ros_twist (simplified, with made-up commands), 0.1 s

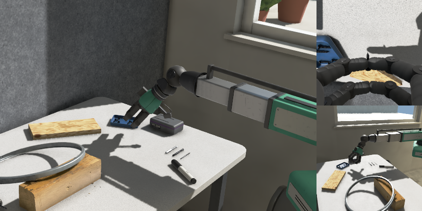R 640 603 803, 21 59 -78, -94 34 0, 0, tips 18 -8 130, 18 6 130, -18 6 130, -18 -6 130. Camera -1051 852 1571, 91 -19 -38, -17 -98 8

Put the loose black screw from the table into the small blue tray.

twist: {linear: {x: 0.207, y: -0.023, z: 0.003}, angular: {x: 0.00, y: 0.01, z: 0.13}}
gripper: {position: 0.000}
thumb: {thumb_x: 0.000, thumb_y: 0.000, thumb_z: 0.000}
index: {index_x: 0.000, index_y: 0.000, index_z: 0.000}
middle: {middle_x: 0.000, middle_y: 0.000, middle_z: 0.000}
ring: {ring_x: 0.000, ring_y: 0.000, ring_z: 0.000}
